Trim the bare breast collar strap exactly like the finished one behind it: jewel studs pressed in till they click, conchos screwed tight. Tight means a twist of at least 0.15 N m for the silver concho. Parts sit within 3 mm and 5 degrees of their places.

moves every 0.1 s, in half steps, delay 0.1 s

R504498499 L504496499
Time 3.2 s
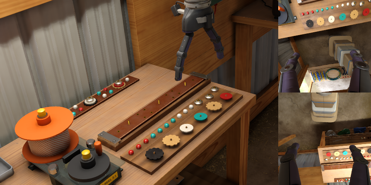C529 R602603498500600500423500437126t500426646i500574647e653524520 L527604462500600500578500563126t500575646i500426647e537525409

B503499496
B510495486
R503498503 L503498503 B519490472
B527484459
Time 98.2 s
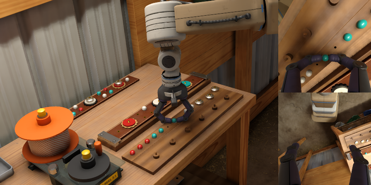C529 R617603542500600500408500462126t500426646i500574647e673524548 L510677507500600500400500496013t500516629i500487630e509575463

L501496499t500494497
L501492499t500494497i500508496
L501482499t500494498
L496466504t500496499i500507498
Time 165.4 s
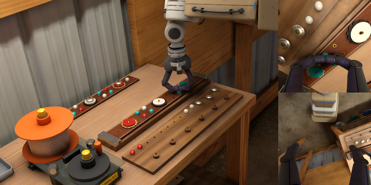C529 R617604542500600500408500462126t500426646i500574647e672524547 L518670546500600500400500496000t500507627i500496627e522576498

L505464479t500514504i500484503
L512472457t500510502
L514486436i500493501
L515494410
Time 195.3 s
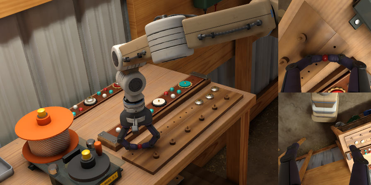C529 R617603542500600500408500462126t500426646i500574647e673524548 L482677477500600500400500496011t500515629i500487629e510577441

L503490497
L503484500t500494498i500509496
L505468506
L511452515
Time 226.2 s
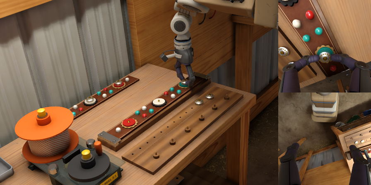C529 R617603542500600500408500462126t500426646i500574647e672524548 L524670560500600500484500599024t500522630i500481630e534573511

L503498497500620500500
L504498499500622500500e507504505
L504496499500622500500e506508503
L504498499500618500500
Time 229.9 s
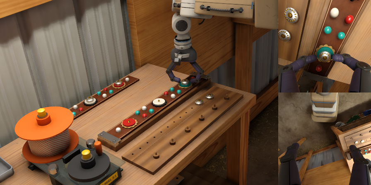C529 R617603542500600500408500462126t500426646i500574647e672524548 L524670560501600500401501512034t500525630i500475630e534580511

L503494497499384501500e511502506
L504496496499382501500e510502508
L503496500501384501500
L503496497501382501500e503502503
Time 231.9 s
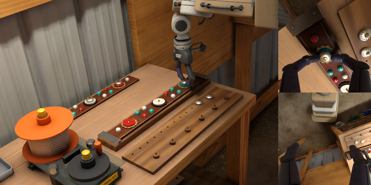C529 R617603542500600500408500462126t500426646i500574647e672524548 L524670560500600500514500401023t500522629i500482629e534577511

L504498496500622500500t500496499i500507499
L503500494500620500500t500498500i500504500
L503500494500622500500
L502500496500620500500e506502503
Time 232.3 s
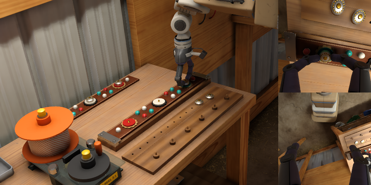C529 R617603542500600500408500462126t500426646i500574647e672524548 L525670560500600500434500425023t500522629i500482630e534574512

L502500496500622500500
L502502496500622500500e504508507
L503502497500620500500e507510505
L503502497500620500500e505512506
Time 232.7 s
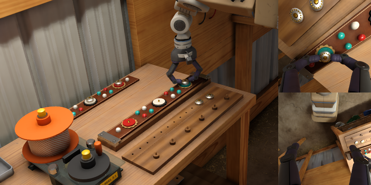C529 R617603542500600500408500462126t500426646i500574647e672524548 L525669560500600500400500501023t500521629i500482630e534574512

L503500497500622500500e506510503
L503500497500622500500
L503502497500620500500e506506503
L503500497501622501500e500508503
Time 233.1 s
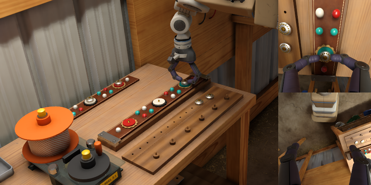C529 R617603542500600500408500462126t500426646i500574647e672524548 L524670560500600500435501576023t500521629i500482630e534574512

L503500497500622500500
L503502497500622500500e505506506
L503502497500620500500e504510504
L503502497500620500500e504510502
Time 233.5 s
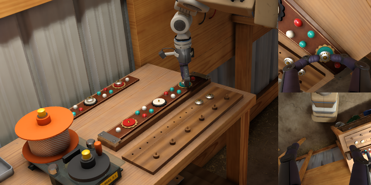C529 R617603542500600500408500462126t500426646i500574647e672524548 L524670560500600500516500599023t500521629i500482630e534574511

L503500497500620500500e504506504
L504500499500620500500e505506506
L504502499500624500500
L504502499500624500500
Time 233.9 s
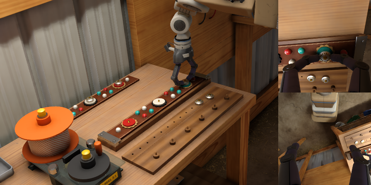C529 R617603542500600500408500462126t500426646i500574647e672524548 L524670560500600500584500553023t500521629i500481630e534573512

L504500499500624500500
L504500499500614500500
L504500499500572500500
L503500497500530500500
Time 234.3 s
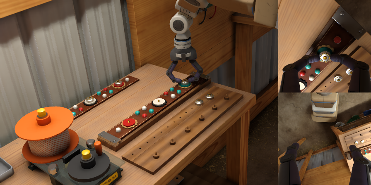C529 R617603542500600500408500462126t500426646i500574647e672524548 L524670560499600500598501482023t500521629i500481630e535569512

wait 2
Li500503499
Lt500499500i500501500
Lt500501500i500499500
Lt500504500i500497500
Lt500505500i500495500
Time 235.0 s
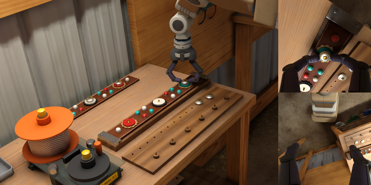C529 R617603542500600500408500462126t500426646i500574647e672524548 L524670560500600500598500480026t500523629i500480630e535569512

L504500499
L504498499501500499500t500501500i500496500
hold
L503496497500500500500
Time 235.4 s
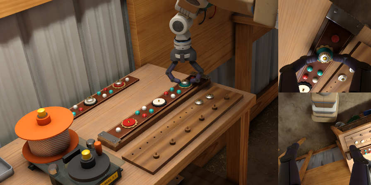C529 R617603542500600500408500462126t500426646i500574647e672524548 L524670560500600500598500480034t500526629i500476630e535570512

Lt500500501
L503496497500492500500
L503496497500452500500
L503496497500410500500i500500501
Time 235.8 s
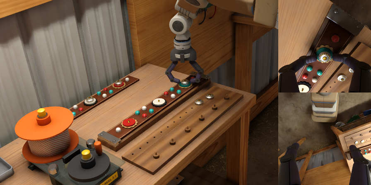C529 R617603542500600500408500462126t500426646i500574647e672524548 L524670560500600500600500491034t500526630i500475630e535570512

L503496497500384500500
L504496496500380503500
L504496496499382501500
L504496496500378500500
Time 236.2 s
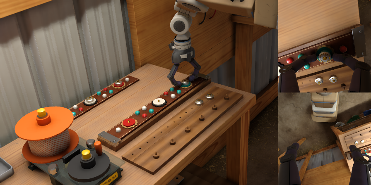C529 R617603542500600500408500462126t500426646i500574647e672524548 L524670560500600500574500568034t500526630i500475631e534574511

L503496497500380500500
L504498496499380501500
L506498497499380501500
L506496497501382501500
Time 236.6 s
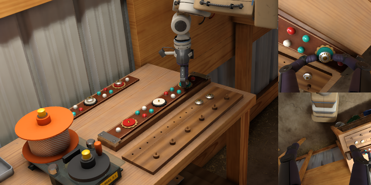C529 R617603542500600500408500462126t500426646i500574647e673524548 L524670560500600500499500600034t500526630i500475631e534579511

L504496496501378501500e503510503
L503496497500382500500
L503496497500378500500e508502509
L506498497500382500500
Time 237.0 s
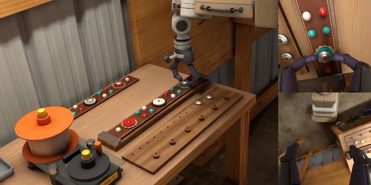C529 R617603542500600500408500462126t500426646i500574647e672524548 L524670560500600500424500565034t500526630i500475631e534580511

L504496499500382500500e507500507
L504496496500380500500
L503494497500378500500e505498509
L504496496500380500500
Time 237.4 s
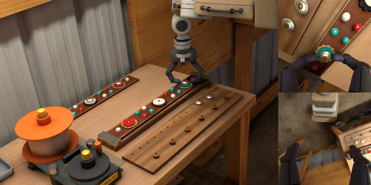C529 R617603542500600500408500462126t500426646i500574647e672524548 L524670560500600500401500487034t500526630i500475631e533580511

L504496499500380500500e508500509
L504498496500378500500
L501496499500378500500e508498506
L502496496500380500500
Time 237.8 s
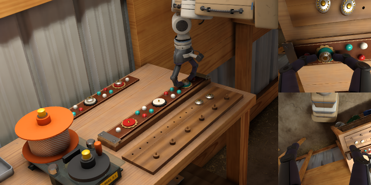C529 R617603542500600500408500462126t500426646i500574647e672524548 L524670560500600500444500417034t500526630i500475631e534580511

L503494497500380500500e505500509
L503496494500378500500e503500506
L503496497500382500500
L503496497500380500500t500495500i500505500e506500503
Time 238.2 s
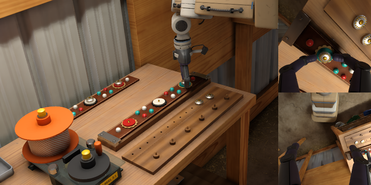C529 R617603542500600500408500462126t500426646i500574647e672524548 L524670560500600500524500403034t500526630i500475631e534580511

L504498496500378500500
L504498496499388501500i500505500
L503498494499426501500t500502500i500505500
L504498496500476500500t500501499i500502499
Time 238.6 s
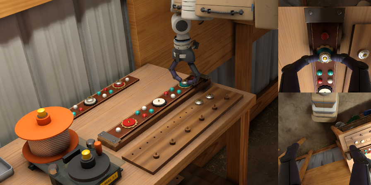C529 R617603542500600500408500462126t500426646i500574647e672524548 L524670560500600500583500444027t500523631i500479631e534582511

L503498497500542500500t500498498i500506497
L504496496500592500500t500494497i500510495
L506496497501616501500i500510495
L504496496500622500500t500493498i500511496
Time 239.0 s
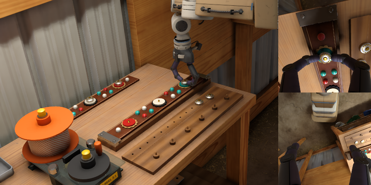C529 R617603542500600500408500462126t500426646i500574647e672524548 L524670560500600500545500411025t500522629i500481630e534580511

L504496496500622500500e505480506
L504496496500624500500
L504496496500620500500
L504498496500620500500i500511495
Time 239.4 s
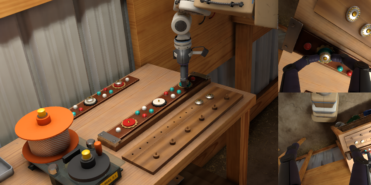C529 R617603542500600500408500462126t500426646i500574647e672524548 L524670560500600500462500407024t500522630i500481631e534576511

L504498496500622500500
L504496496500620500500e504500504
L503496497500622500500
L502498496500620500500e503506506
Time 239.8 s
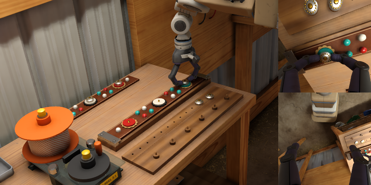C529 R617603542500600500408500462126t500426646i500574647e672524548 L525670560500600500406500467024t500522630i500481630e534574512

L503498497500624500500e505506506
L503498497500622500500e504510504
L503498497500624500500
L502498496500622500500e503508503
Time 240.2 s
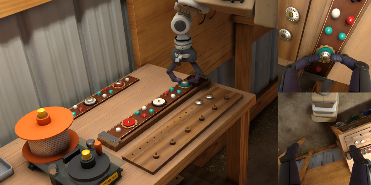C529 R617603542500600500408500462126t500426646i500574647e672524548 L524670560500600500413500550023t500521630i500482630e534574511

L503498497500622500500t500497499i500505499
L502502496500620500500e503508503
L503502497500622500500
L503502497500624500500e504508504
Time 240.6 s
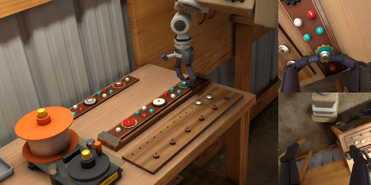C529 R617603542500600500408500462126t500426646i500574647e672524548 L524670560500600500482500598022t500521629i500482630e534574511

L503502497500622500500e506508503
L503502497500620500500t500499499i500504499e503512506
L503502497500624500500
L503502497500622500500e504508504
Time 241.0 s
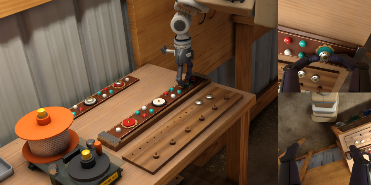C529 R617603542500600500408500462126t500426646i500574647e672524548 L524670560500600500562500578022t500521629i500482629e534574511

L504500499500622500500t500498500i500503500
L504500499500622500500
L504500499500624500500
L504500499500616500500
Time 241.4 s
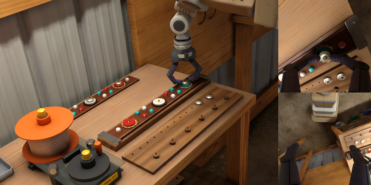C529 R617603542500600500408500462126t500426646i500574647e672524548 L524670560500600500600500505022t500521629i500482630e534571512

L504500499500578500500
hold
hold
hold
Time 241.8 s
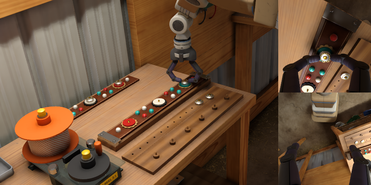C529 R617603542500600500408500462126t500426646i500574647e672524548 L524670560500600500596500471022t500521628i500482629e535569512

Lt500499500i500502500
Lt500500499i500501500
Lt500502500i500498500
L504500496t500505500i500495500
Lt500505501
Lt500503500
L503498497500500500500i500498500
Lt500500501i500498500
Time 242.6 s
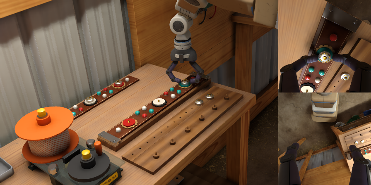C529 R617603542500600500408500462126t500426646i500574647e672524548 L524670560500600500596500471032t500526629i500477630e535570512

Lt500500501i500498501
hold
L504496499500474500500
L504494499500428500500i500499500
L503494497500392500500
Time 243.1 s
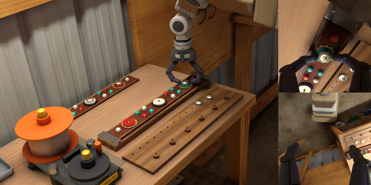C529 R617603542500600500408500462126t500426646i500574647e672524548 L524670560500600500600500492034t500526630i500475631e535571512

L503496497500378500500
L503498497500374500500
L503496497499374501500
L504496496499378501500
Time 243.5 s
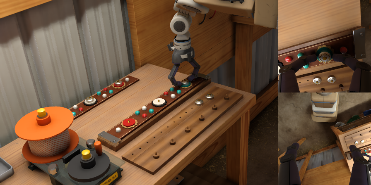C529 R617603542500600500408500462126t500426646i500574647e672524548 L524670560500600500570500571034t500526630i500475630e534575511

L504496496501376501500
L504496496501376501500
L504496496500376500500
L504498496499376499500
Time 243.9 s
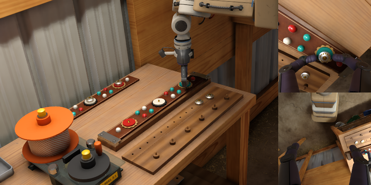C529 R617603542500600500408500462126t500426646i500574647e672524548 L524670560500600500491500600035t500526630i500475630e533579510

L506496497499376501500e512504508
L506496497499376501500
L504494499500374500500e507498507
L504498496500374500500
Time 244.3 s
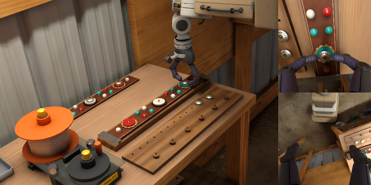C529 R617603542500600500408500462126t500426646i500574647e672524548 L524670560500600500418501557035t500526630i500475630e534580511

L503496497501374501500e503498506
L504498496500376500500
L503496497500376500500e507496507
L504498496500378500500t500495500i500505500
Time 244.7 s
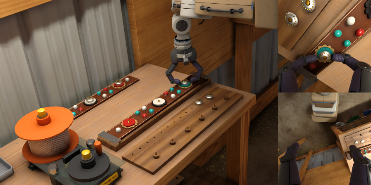C529 R617603542500600500408500462126t500426646i500574647e672524548 L524670560501600500404500474035t500526630i500475630e534580511

L504498499500374500500e508502506
L504500496500400500500i500505500
L503498497500450500500t500502500i500505500
Lt500499499i500505498
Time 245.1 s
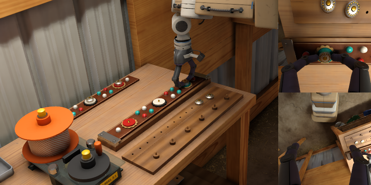C529 R617603542500600500408500462126t500426646i500574647e672524548 L524670560500600500440500420027t500523630i500479631e534581511

Lt500491495i500516491
L504496496500526500500t500483490i500525483
L504496496500570500500t500481490i500527482e505484506
L504496496500604500500t500480490i500528482
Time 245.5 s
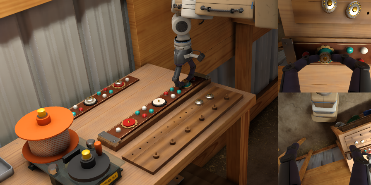C529 R617603542500600500408500462126t500426646i500574647e672524548 L524671560501600500425500433024t500522629i500481629e534579511

L504496496500616500500
L504496496500618500500t500481489i500529481
L504496496500620500500
L504496496500618500500
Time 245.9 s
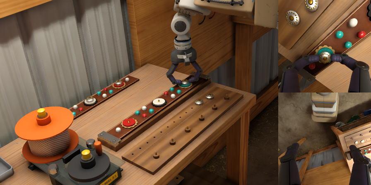C529 R617603542500600500408500462126t500426646i500574647e672524548 L524670560500600499400500510024t500521629i500481630e534575512

L504496496500618500500e506498503
L503496497500618500500e504506502
L503498497501620499500e501508501
L503496497501620499500e501506501
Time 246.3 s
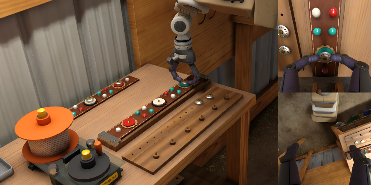C529 R617603542500600500408500462126t500426646i500574647e673524547 L524670560500600500441500581024t500521630i500481630e534574511

L503498497500618500500
L503498497500618500500e507506505
L503496497500618500500
L503496497500620500500e504508502
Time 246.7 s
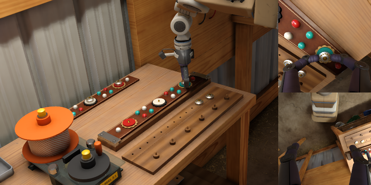C529 R617603542500600500408500462126t500426646i500574647e672524548 L524670560500600500519500598024t500521630i500481630e534574511

L503496497500618500500
L503496497500618500500e504508504
L503496497500620500500
L503498497500596500500
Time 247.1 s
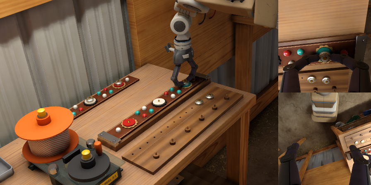C529 R617603542500600500408500462126t500426646i500574647e672524548 L524670560500600500586500552022t500520629i500482630e534574511

L503502497500550500500
hold
hold
Lt500486493i500522487
